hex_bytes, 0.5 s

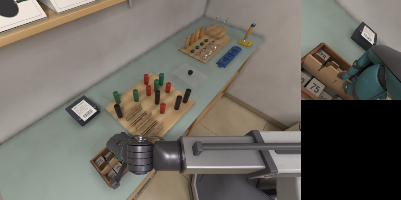R -124 570 152, -1 100 0, -76 -1 65, 0, tips 15 41 122, 24 54 121, 5 53 123, -8 27 71, -18 30 65. Base. Camera 1538, 0 81 59, 100 0 0

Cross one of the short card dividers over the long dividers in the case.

80080685F800800800FFF800800800800800800800800800800800800800800800800800800
